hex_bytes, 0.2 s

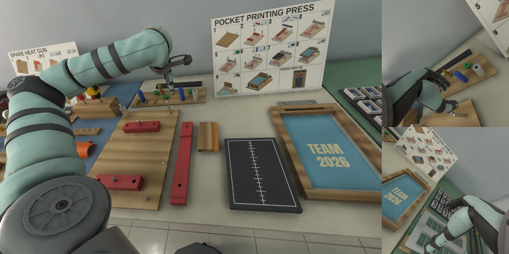R 461 167 90, 0 100 0, 26 0 96, 81, tips 13 -10 103, 18 89 104, 3 90 105. L -118 285 478, 0 100 -1, 24 -1 -97, 33, tips 13 -17 105, 20 -62 106, 5 -62 105. Base. Head 36 35. Camera 1251, -11 72 68, 99 16 0

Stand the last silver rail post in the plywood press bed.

800800800800800800000800800800800800800800800800A2B72D8097F08066EE96E800800800800800800800800800800800800800800
